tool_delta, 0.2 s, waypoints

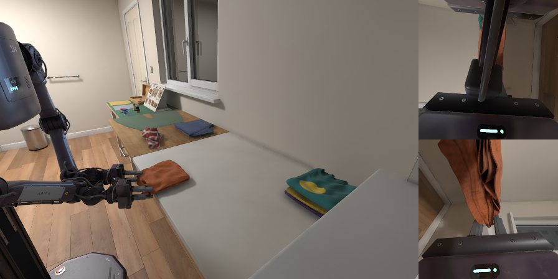R -248 497 626, 98 8 17, 8 -100 4, 22. L -329 497 747, 98 8 17, -7 100 -5, 22. Base. Camera 1305, 0 39 92, 100 1 0

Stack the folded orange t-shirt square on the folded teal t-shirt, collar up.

R500500500500500500498 L500500500500500500497 B500500500
